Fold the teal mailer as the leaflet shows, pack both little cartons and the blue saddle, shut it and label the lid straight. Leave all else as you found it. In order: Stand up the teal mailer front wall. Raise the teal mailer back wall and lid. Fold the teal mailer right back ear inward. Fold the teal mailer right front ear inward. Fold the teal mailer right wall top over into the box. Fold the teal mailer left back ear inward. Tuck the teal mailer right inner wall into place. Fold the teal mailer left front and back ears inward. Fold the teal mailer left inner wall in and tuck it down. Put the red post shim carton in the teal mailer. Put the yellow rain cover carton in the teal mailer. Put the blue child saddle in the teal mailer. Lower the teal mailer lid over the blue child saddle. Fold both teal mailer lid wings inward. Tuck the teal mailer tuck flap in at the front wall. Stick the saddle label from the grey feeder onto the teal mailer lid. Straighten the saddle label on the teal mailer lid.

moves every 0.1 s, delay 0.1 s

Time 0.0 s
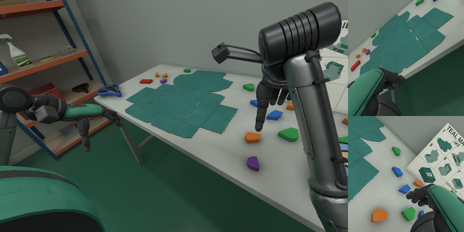C537 R547564329500600500557500582096t515488623i521606624m504606625r487607622l472604602e546577253 L433571335500600501442501418096t515512623i521394624m504394625r487393622l472396602e393581261 E536525

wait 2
R500501500e500498497 L500501500e500498497
Re499496494 Le501495493
Re498493491 Le501491490
R500501499e498492489 L500501499e501489488
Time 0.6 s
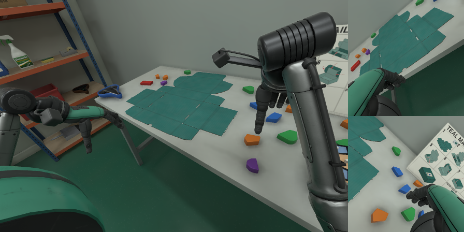C536 R548567330500600500557500582096t515488623i521606624m504606625r487607622l472604602e547579253 L434574336501600501442501418096t515512623i521394624m504394625r487393622l472396602e394583261 E536525

Re498490487 Le501487487
Re498488486 Le501486486
Re498486485 Le501484485
R500501500e497485485 L500501499e501483485
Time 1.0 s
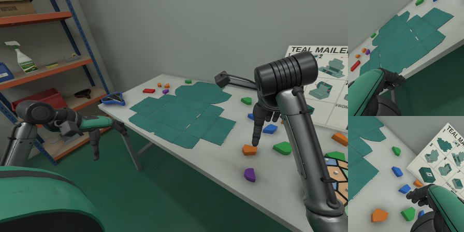C534 R551576334500600500557500582096t515488623i521606624m504606625r487607622l472604602e549584252 L437584341501600501442501419096t515512623i521394624m504394625r487393622l472396602e397587261 E536525

Re497484486 Le502483486
Re497484486 Le502483486
R500500500e498484487 Le502483487
R500500500e498484488 L499500499e501484489
